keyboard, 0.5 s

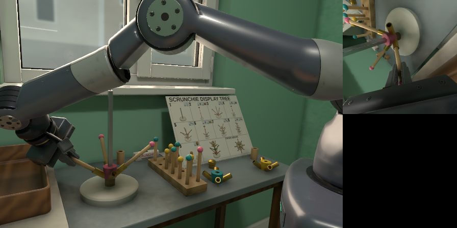R -257 240 586, 20 72 66, -20 70 -69, 11. Camera 357, 1 17 99, 100 -5 0

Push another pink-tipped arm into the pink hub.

> a1 s1 z16
